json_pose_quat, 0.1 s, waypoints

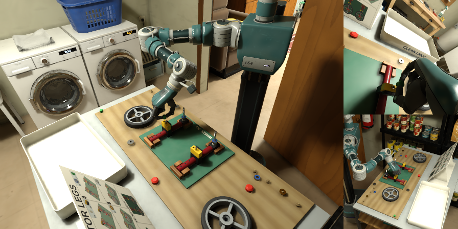R 472 -264 107, 0 0 -100, 76 -65 0, 4, tips 19 33 106, 19 59 108, 7 45 63, -10 43 56, -22 42 51. Base. Camera 1060 118 703, -67 -39 -64, -47 88 -5
{"arm": {"position": [0.472, -0.264, 0.107], "rotation": [0.001, 0.907, 0.421, 0.001], "gripper": 0.004, "thumb": [0.019, 0.033, 0.106], "index": [0.019, 0.059, 0.108], "middle": [0.007, 0.045, 0.063], "ring": [-0.010, 0.043, 0.056], "little": [-0.022, 0.042, 0.051]}, "base": [0.000, 0.000, 0.000]}

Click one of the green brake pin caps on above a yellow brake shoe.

{"arm": {"position": [0.474, -0.259, 0.100], "rotation": [-0.002, 0.906, 0.424, -0.002], "gripper": 0.000, "thumb": [0.019, 0.043, 0.100], "index": [0.021, 0.046, 0.100], "little": [-0.021, 0.042, 0.050]}, "base": [0.000, -0.001, 0.000]}
